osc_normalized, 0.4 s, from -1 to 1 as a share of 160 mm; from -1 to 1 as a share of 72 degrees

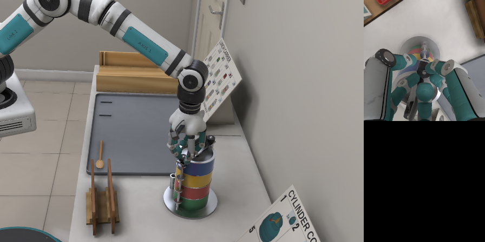R 511 -424 236, 0 0 -100, 27 96 0, 32, tips 0 -34 147, 16 -5 147, 10 14 147, 13 -17 93, -16 -5 147. Base. Camera -69 -1286 997, 46 71 -53, 87 -49 9

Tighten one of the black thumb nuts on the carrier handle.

[-0.001, 0.004, -0.050, 0.001, -0.002, 0.161, 0.60, 0.000, 0.000, 0.000, 0.000, 0.000, 0.000, 0.000, 0.000, 0.000, 0.000, 0.000, 0.000, 0.000, 0.000, 0.000, 0.000, 0.000, 0.000]
